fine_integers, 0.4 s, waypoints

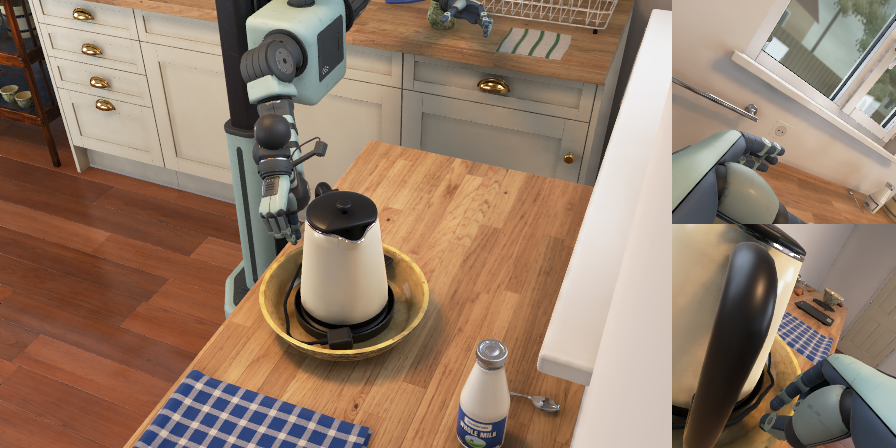R 348 -626 100, 39 -5 -92, 10 -99 10, 0, tips 13 30 105, 14 48 105, 5 37 62, -8 34 55. L 451 51 269, 11 -99 -10, -99 -11 5, 81, tips 13 10 103, 18 -89 104, 3 -89 105, -11 -90 102. Camera 893 -1556 951, -35 71 -61, 91 42 -3
34772,-62594,10017,30014,1832,6023,0,1281,3001,10471,1351,4837,10507,545,3667,6228,-830,3366,5545,45089,5142,26853,13884,-11860,12007,8060,1262,1028,10332,1775,-8898,10428,333,-8947,10526,-1057,-9014,10208

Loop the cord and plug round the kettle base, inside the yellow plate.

32530,-63636,11017,29725,1017,6708,880,1279,2288,10472,1252,5602,10506,469,3662,6289,-831,3335,5578,45053,5113,26878,13877,-11862,12017,8060,1261,1028,10332,1776,-8898,10428,333,-8947,10526,-1057,-9014,10208
